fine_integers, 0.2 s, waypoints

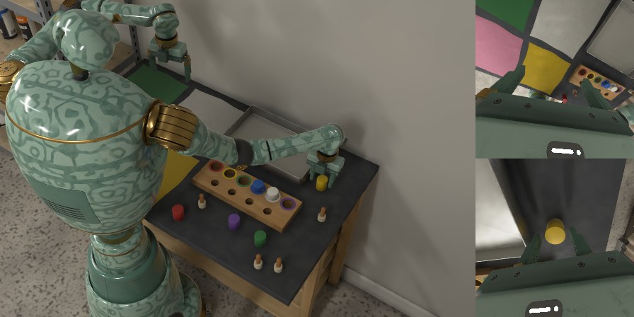R 377 -586 46, 0 1 -100, -16 -99 -1, 56. L 409 -39 318, 0 0 -100, 0 -100 0, 110. Base. Camera -770 -722 1413, 62 24 -75, 36 -93 0
37685,-58592,4606,-31211,2562,51,5558,40938,-3916,31789,31410,48,-37,11000,0,0,0

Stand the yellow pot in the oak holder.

37710,-58536,4788,-31254,2710,147,1758,40923,-3969,31828,31408,48,-32,11000,0,0,0
